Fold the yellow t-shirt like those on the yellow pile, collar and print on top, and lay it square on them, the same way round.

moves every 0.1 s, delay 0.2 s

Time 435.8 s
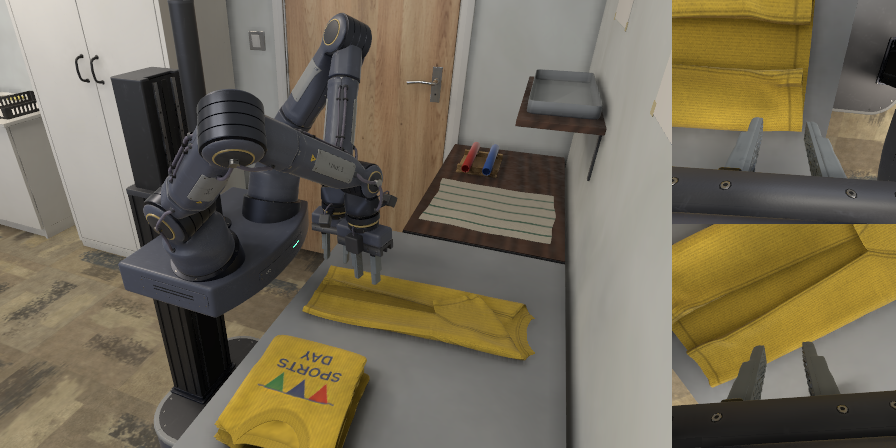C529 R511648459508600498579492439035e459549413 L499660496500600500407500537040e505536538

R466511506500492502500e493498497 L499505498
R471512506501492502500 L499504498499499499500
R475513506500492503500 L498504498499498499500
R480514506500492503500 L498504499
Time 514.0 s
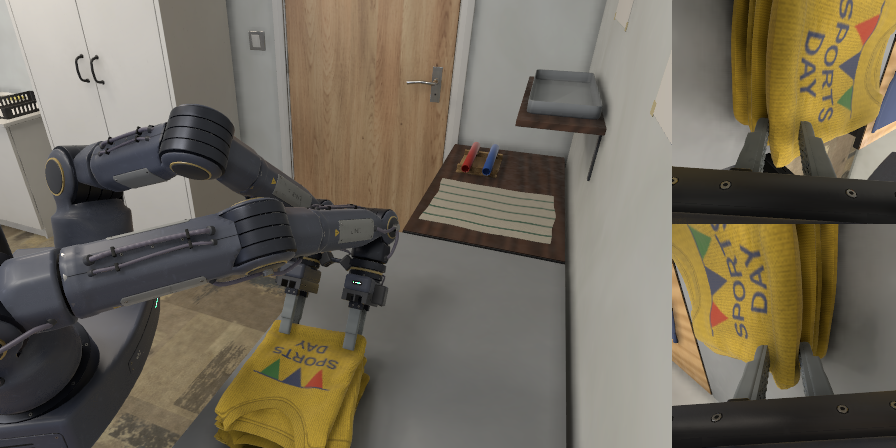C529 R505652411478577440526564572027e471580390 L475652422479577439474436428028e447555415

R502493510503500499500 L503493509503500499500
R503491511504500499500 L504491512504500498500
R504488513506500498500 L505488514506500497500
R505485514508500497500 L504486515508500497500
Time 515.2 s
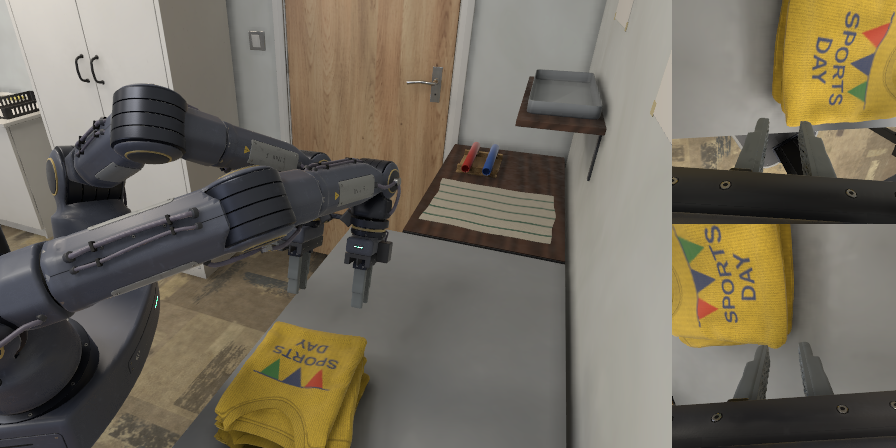C529 R509635423489594469532533589027e472563378 L479635434489594469468467411028e433545404

L499500500500500500500
hold
hold
hold
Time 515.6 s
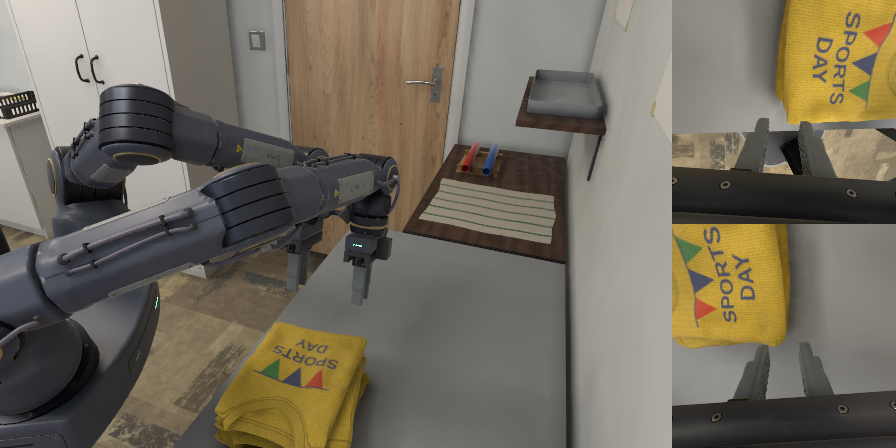C529 R509634423490595471532531590027e472562377 L480634434490595471468469411028e432545404

R500498494
R502498487501500499503
R504498480502500499500
R504498475503500499504
R505497470503500499500
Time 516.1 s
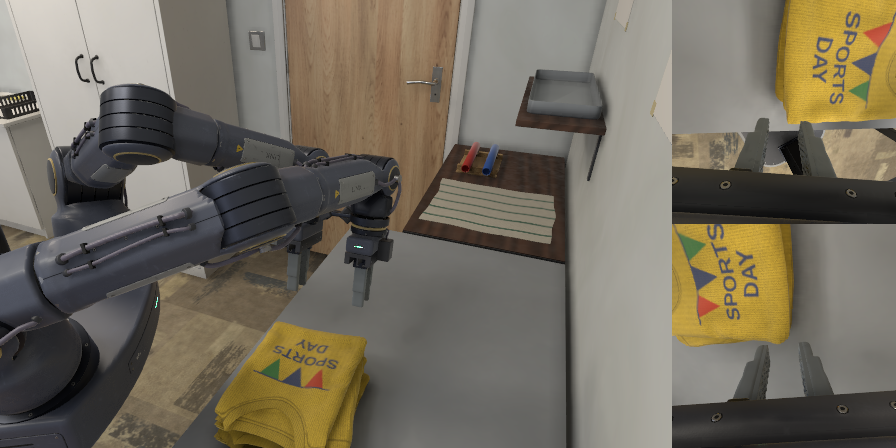C529 R510634419491595472532530590027e473560371 L479634434490595471468469411028e432545404

R506498466503500499506
R506500464504499499500
R505501463505499499500e498496461
R504503462505500498500e496496460
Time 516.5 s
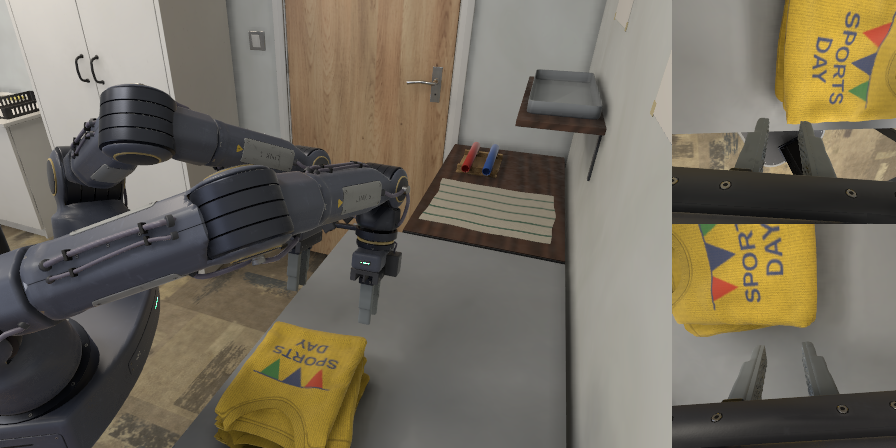C529 R513634406492597476532525591033e472556357 L479634434490595471468469411028e432545404

R504506462505500498504e495498462
R502508464505499498500
R501510467505499498500
R499512469505500498500
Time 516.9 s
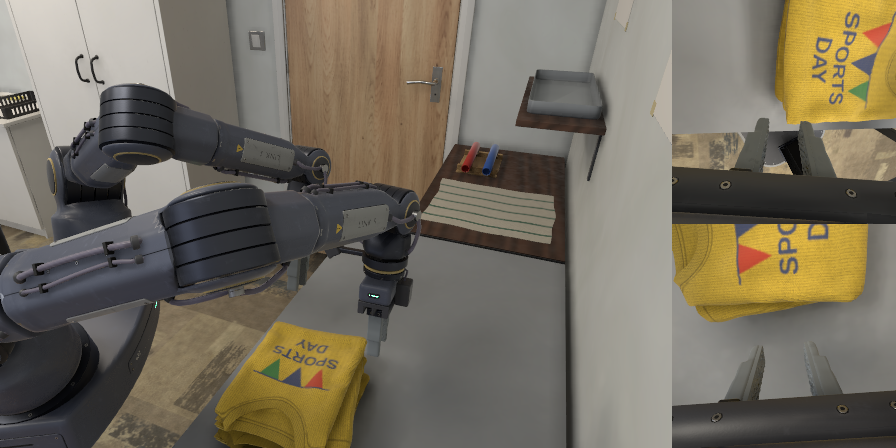C529 R515636390494599484532517593037e470554340 L479634433490595471468469411028e432545404

R498513472505500498504
R496515476504499498500
R495516480504499499500
R495516484504500499500
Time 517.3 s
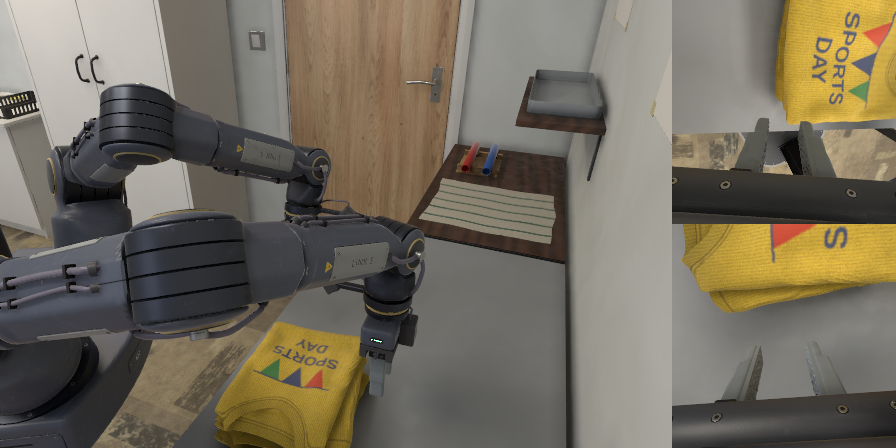C529 R515641376497600492532509594041e466554327 L479634433490595471468469411028e432545404

R495516487504500499503
R494514490503499499500e496508486
R494513493502499499500e497509488
R495510495502500499500
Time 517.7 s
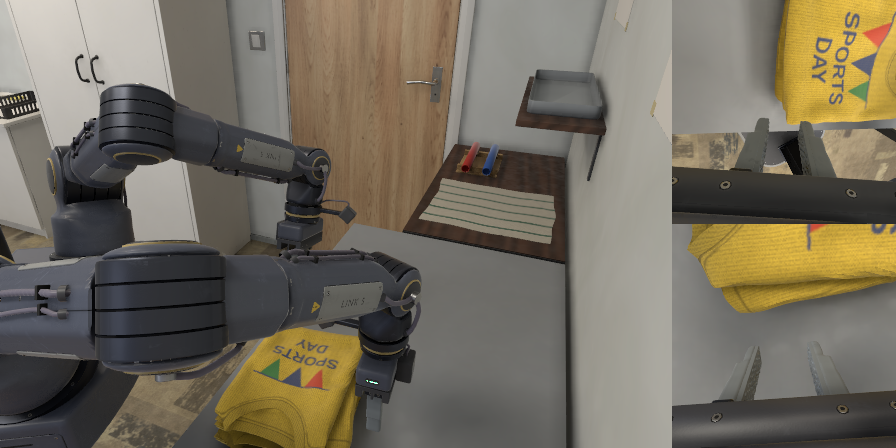C529 R514649370499600497531503595044e464557320 L479634433490595471468469411028e432545404

R497507497
R498503499501500499500
hold
hold
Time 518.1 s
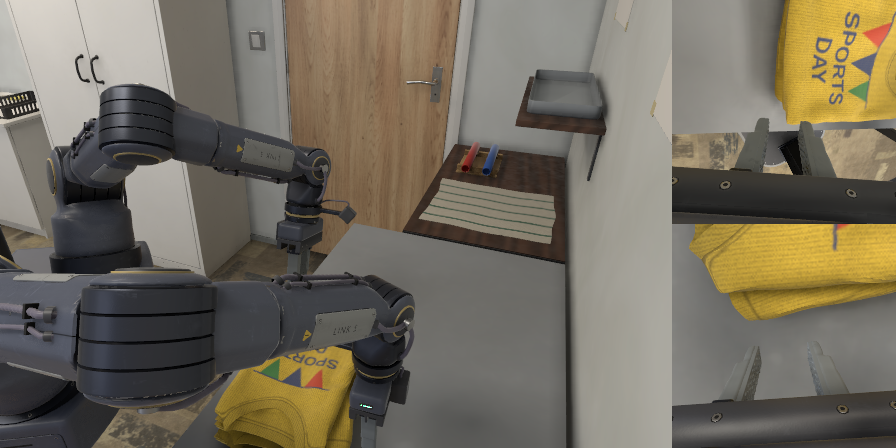C529 R512653367500600500531500595044e463559317 L479634433490595471468469411028e432545404

hold
R498503501
R496508501
R494510502
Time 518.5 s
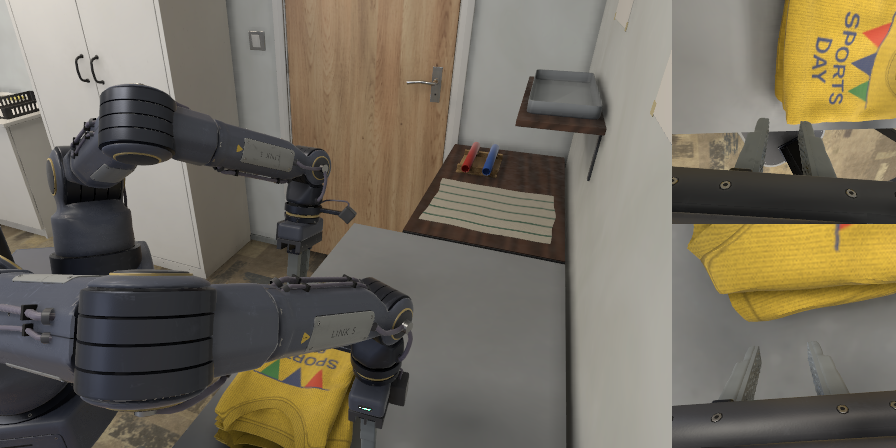C529 R512654367500600500531500595044e463559317 L479634433490595471468469411028e432545404

R493510503
R491508505
R491505505
R490502505
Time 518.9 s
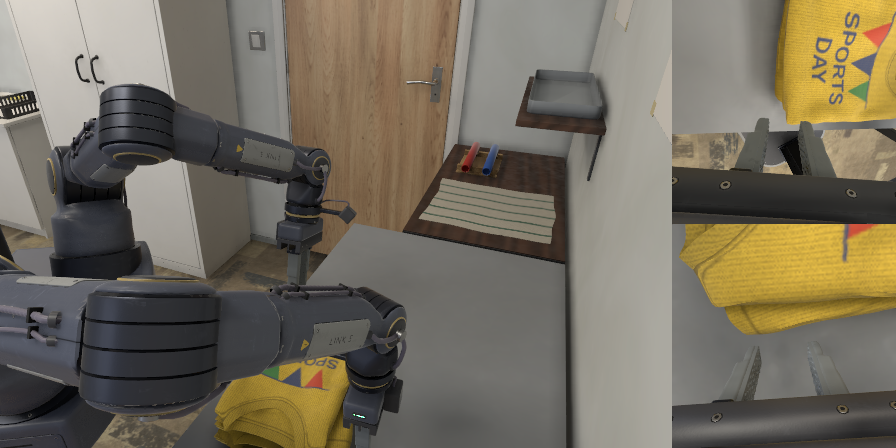C529 R509658369500600500531500595044e464560318 L479634433490595471468469411028e432545404

R489500505
R490499504
R491499504
R491499504
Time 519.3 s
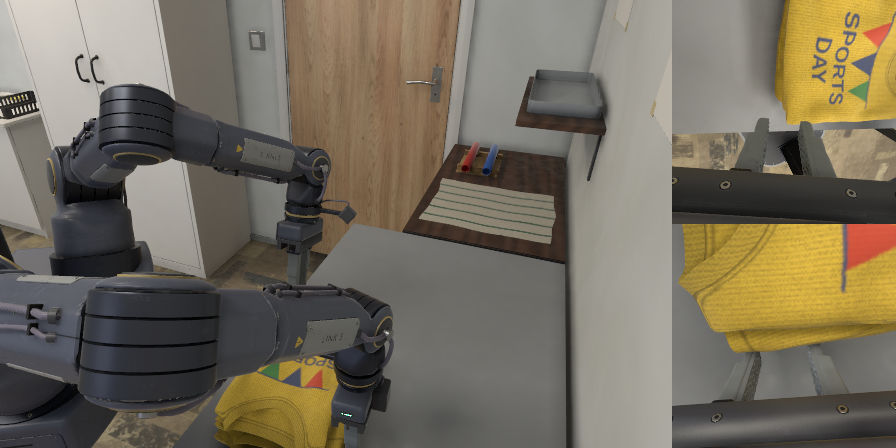C529 R506659370500600500531500595044e464559318 L479634433490595471468469411028e432545404

R491499504
R492499504
R493499504
hold
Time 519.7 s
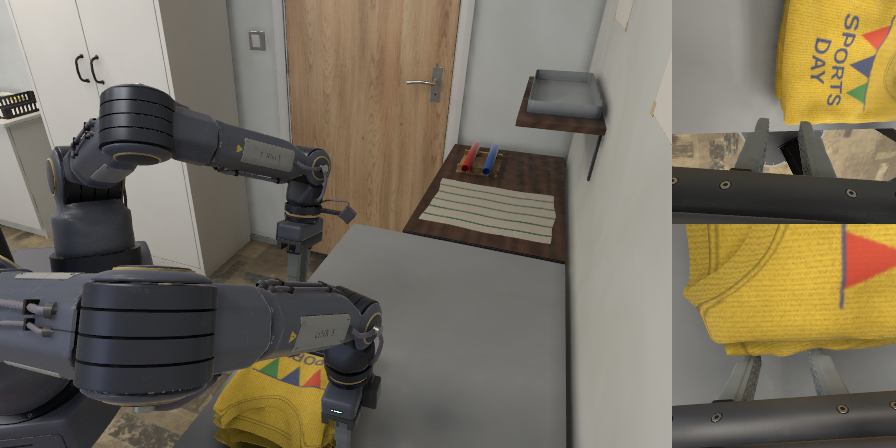C529 R502659371501600500531500595044e463558318 L479634433490595471468469411028e432545404

R498498501
R502498500
R506498498
R511496496
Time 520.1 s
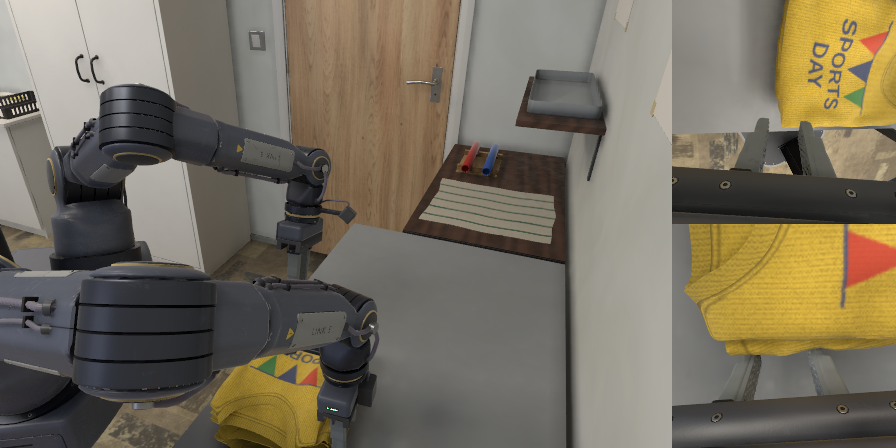C529 R502658372500600500531500595044e463557318 L479634433490595471468469411028e432545404

R514492494
R516485493
R516478493e498498498
R513473495
